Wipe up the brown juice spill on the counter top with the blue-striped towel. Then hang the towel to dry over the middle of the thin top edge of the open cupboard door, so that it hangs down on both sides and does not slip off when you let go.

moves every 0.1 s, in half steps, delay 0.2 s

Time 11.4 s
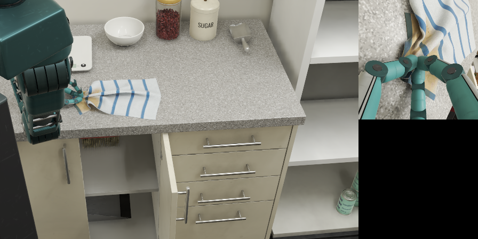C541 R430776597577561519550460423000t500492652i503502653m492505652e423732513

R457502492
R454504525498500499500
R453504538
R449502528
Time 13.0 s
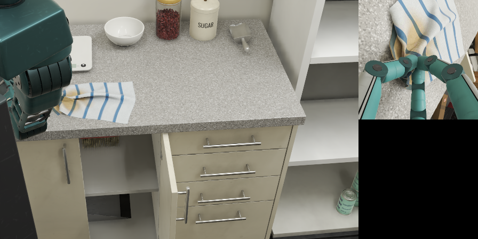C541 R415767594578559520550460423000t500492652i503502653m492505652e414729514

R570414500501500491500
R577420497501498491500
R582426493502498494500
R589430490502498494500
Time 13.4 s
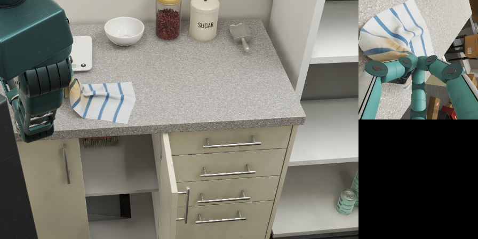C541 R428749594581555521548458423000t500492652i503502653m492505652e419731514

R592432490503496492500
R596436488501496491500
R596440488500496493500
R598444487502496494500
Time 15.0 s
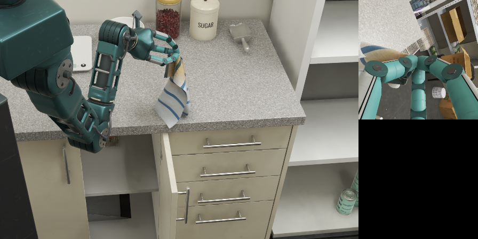C541 R511716577584544532552456427000t500492652i503502653m492505652e454735510

R536510397
R525516396498500503500
R516538409497502505500
R512562429496504507500
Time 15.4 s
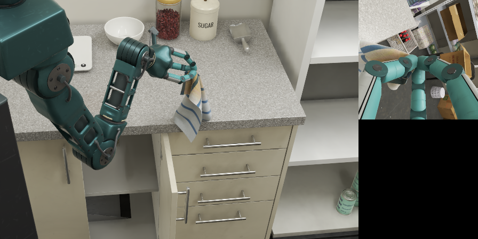C541 R522718558582545534554456428000t500492652i503502653m492505652e459738499

R507584461497504508500
R502592489497502508500
R499580504497502505500
R497560508498502503500
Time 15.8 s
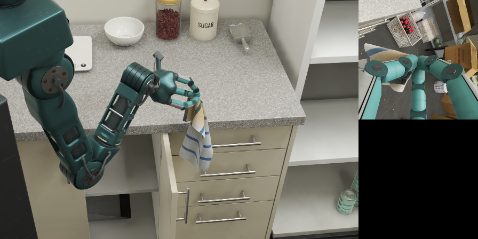C541 R524732545581550531555457428000t500492652i503502653m492505652e453742486

R499532504
R499512502
hold
R500500500499500502500
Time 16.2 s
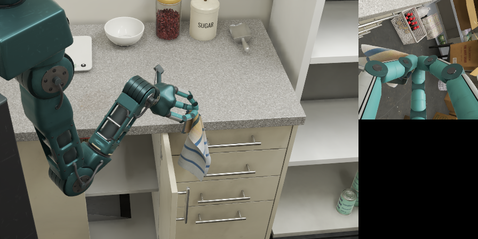C541 R524742546580552530555457428000t500492652i503502653m492505652e447743481

hold
hold
hold
hold
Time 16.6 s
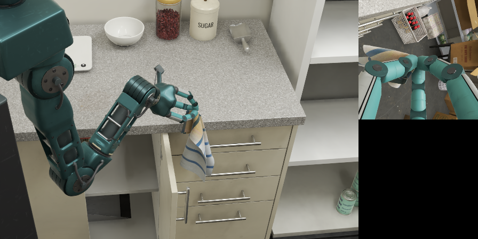C541 R524742546579553530555457428000t500492652i503502653m492505652e447743481

hold
hold
hold
hold
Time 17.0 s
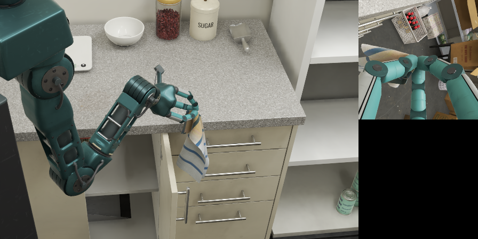C541 R524742546579553530555457428000t500492652i503502653m492505652e448743481

hold
hold
hold
hold
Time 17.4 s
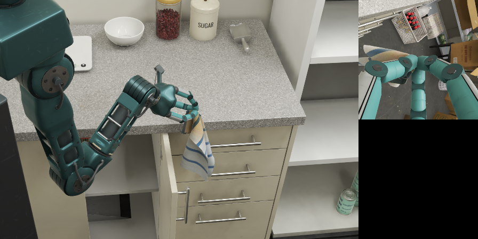C541 R524742546579553530555457428000t500492652i503502653m492505652e448743481

hold
hold
hold
hold
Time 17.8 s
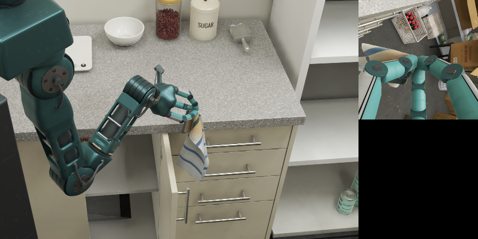C541 R524742546579553530555457428000t500492652i503502653m492505652e448743481

hold
hold
hold
hold
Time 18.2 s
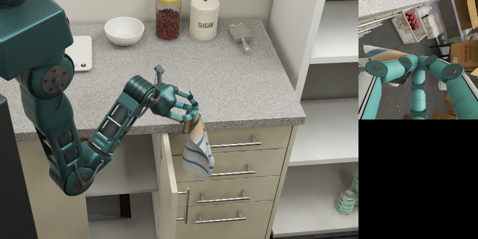C541 R524742546579553530555457428000t500492652i503502653m492505652e448743481

hold
hold
hold
hold
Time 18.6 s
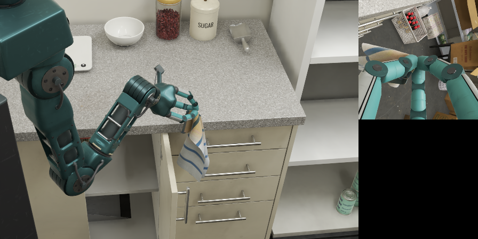C541 R524742546579553530555457428000t500492652i503502653m492505652e448743481

hold
hold
hold
hold
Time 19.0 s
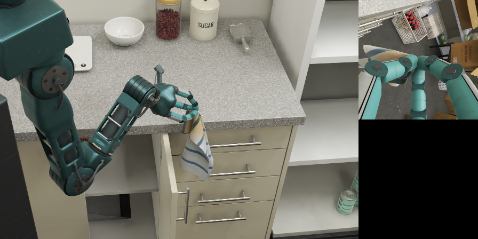C541 R524742546579553530555457428000t500492652i503502653m492505652e448743481

hold
hold
hold
hold
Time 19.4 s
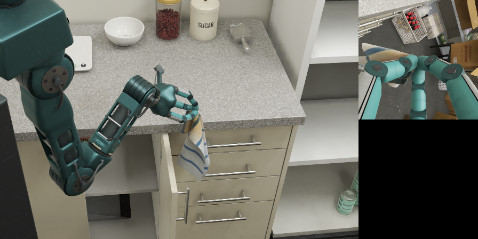C541 R524742546579553530555457428000t500492652i503502653m492505652e448743481

hold
hold
hold
hold
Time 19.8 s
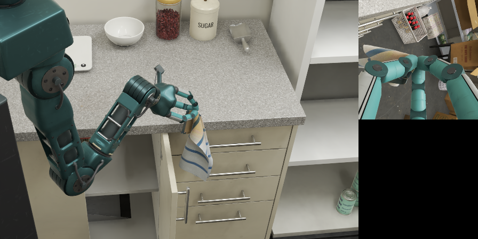C541 R524742546579553530555457428000t500492652i503502653m492505652e448743481

hold
hold
hold
hold
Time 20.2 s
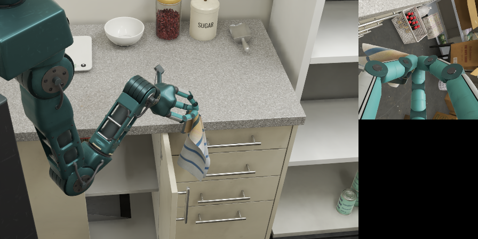C541 R524742546579553530555457428000t500492652i503502653m492505652e448743481

hold
hold
hold
hold
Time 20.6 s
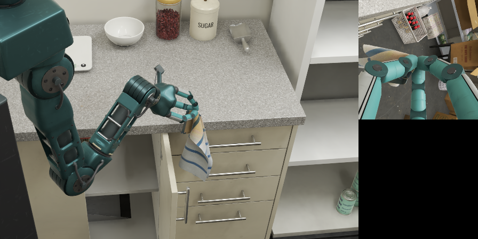C541 R524742546579553530555457428000t500492652i503502653m492505652e448743481

hold
hold
hold
R496518499
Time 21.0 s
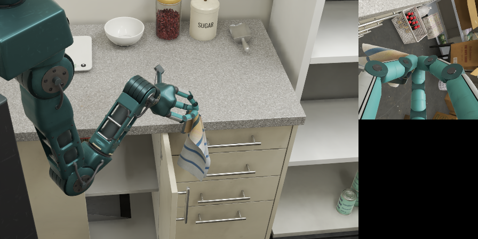C541 R524742546579553530555457428000t500492652i503502653m492505652e448743481

R491540499501500503500
R484564499499500504500
R481576499499500504500
R472582495498502506500
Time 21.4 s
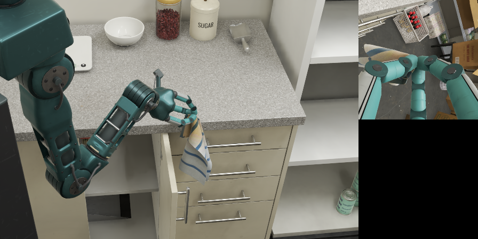C541 R523748546579554530556458428000t500492652i503502653m492505652e445743479

R463580494497502508500
R445564492496502509500
R429548490495504511500
R419532488497504512500
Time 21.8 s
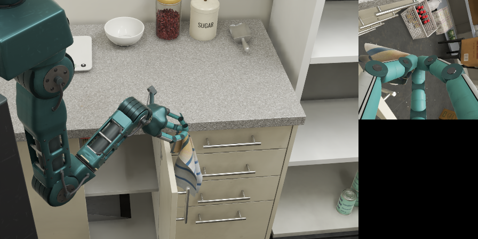C541 R516764545577558528557459428000t500492652i503502653m492505652e439743473

R417528487497504512500
R421534488497504512500
R429546490498504511500
R440556493497504508500
